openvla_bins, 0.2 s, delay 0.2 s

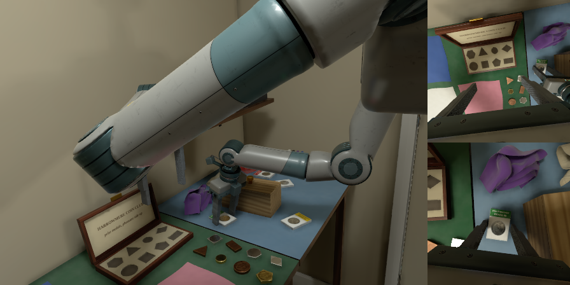R 36 261 1091, -9 88 47, 74 -26 62, 68. L -137 132 870, 8 95 30, 60 -28 75, 128. Base. Camera 589, -8 -95 -30

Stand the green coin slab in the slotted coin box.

128 128 128 128 128 127 112 128 128 128 128 128 128 255 128 128 128
